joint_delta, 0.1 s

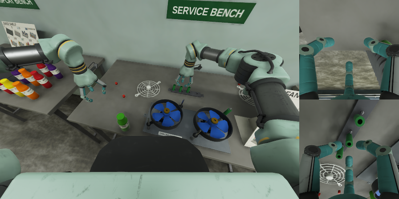R joints 92 26 -106 60 -109 93 18, 633 -233 92, 0 0 -100, -97 24 0, 35, tips 0 -26 146, 22 13 146, -22 13 146. L joints 109 54 -110 110 -111 99 -52, 462 296 175, 0 0 -100, 26 -97 0, 70, tips 0 43 146, 37 -21 146, -38 -21 147. Torso joints 474. Base. Head 0 52. Camera 103 1 583, 62 0 -79, 0 -100 0

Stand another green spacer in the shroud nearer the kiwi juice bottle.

R470494503482497474503491t500508500i494496500m506496500 Lt500500500i500500500m500500499 B500500500
